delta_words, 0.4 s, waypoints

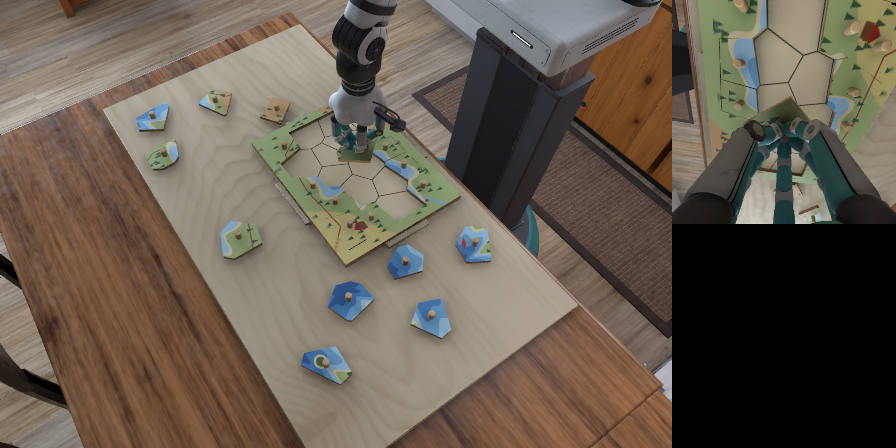R 30 814 709, 0 100 0, -99 0 15, 7, tips 0 -11 147, 11 -4 147, 7 10 147, -6 10 148, -11 -4 147. Base. Camera 907, -1 85 53, 100 1 0

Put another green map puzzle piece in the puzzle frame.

R right 63 down 12 near 77 cw 32 close 7t500508496i492503496m494492495r507489493l509503495 B500500500
